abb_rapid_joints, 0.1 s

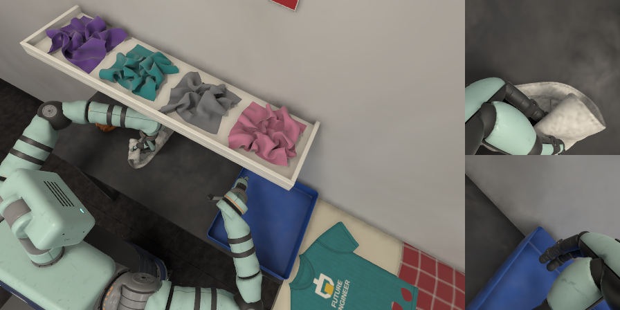R joints 46 81 -2 120 95 -99 72, 556 -338 906, 9 1 -100, 100 0 9, 68, tips 12 -1 105, 18 79 105, 3 79 105. L joints 120 39 -91 79 152 -122 51, 522 90 861, -48 67 -57, -33 46 82, 7, tips 12 -23 106, 18 -43 106, 4 -43 106. Torso joints 99. Base. Camera 238 -366 1776, 45 11 -89, 45 -88 12
T_ROB_R: MoveAbsJ [45.5,80.9,-1.9,119.7,95.3,-98.6,72.3], vmax, fine, tool0;
T_ROB_R: g_MoveTo 67.8;
T_ROB_R: Set_thumb [12.2,-1.0,104.6];
T_ROB_R: Set_index [17.8,79.3,105.4];
T_ROB_R: Set_middle [3.1,79.3,105.3];
T_ROB_L: MoveAbsJ [120.0,38.5,-90.7,78.6,152.0,-122.4,51.2], vmax, fine, tool0;
T_ROB_L: g_MoveTo 7.2;
T_ROB_L: Set_thumb [11.9,-23.0,105.6];
T_ROB_L: Set_index [18.0,-42.5,105.6];
T_ROB_L: Set_middle [3.9,-43.1,106.2];
Set_torso [99.5];
Set_base [0.0,0.0,0.0];

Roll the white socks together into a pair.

T_ROB_R: MoveAbsJ [45.5,80.9,-1.9,119.6,95.3,-98.6,72.2], vmax, fine, tool0;
T_ROB_R: Set_thumb [12.3,-1.0,104.6];
T_ROB_R: Set_index [17.8,79.5,105.4];
T_ROB_R: Set_middle [3.1,79.6,105.3];
T_ROB_L: MoveAbsJ [120.7,37.0,-91.8,75.7,154.3,-123.7,51.8], vmax, fine, tool0;
T_ROB_L: g_MoveTo 0.0;
T_ROB_L: Set_thumb [13.0,-34.9,103.0];
T_ROB_L: Set_index [17.3,-37.0,103.8];
T_ROB_L: Set_middle [4.0,-39.2,104.4];
Set_base [-0.2,0.1,0.0];
